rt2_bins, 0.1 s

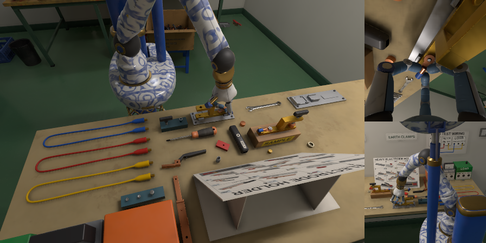R 355 364 33, -3 25 -97, -100 -1 3, 12, tips 0 -17 132, 10 7 132, -11 7 132. Base. Camera 812 67 583, -61 14 -78, 22 98 1

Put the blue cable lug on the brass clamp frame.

0 128 128 126 128 128 128 255 128 128 128 128 128 128 128 128 128 128 128 128
